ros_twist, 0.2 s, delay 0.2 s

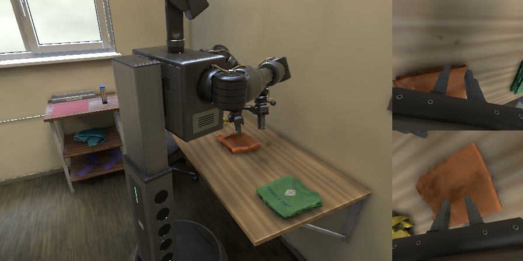R 467 47 96, 25 1 -97, -49 -86 -14, 30. L 593 -8 101, -17 -30 -94, -46 -82 34, 30. Base. Camera -456 -778 723, 54 71 -45, 79 -61 -1

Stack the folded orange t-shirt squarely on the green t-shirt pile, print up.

right_twist: {linear: {x: -0.001, y: -0.002, z: -0.001}, angular: {x: 0.00, y: 0.00, z: 0.00}}
right_gripper: {position: 0.030}
left_twist: {linear: {x: -0.001, y: 0.002, z: 0.001}, angular: {x: 0.00, y: 0.00, z: 0.00}}
left_gripper: {position: 0.030}
cmd_vel: {linear: {x: 0.000, y: 0.000}, angular: {z: -0.26}}
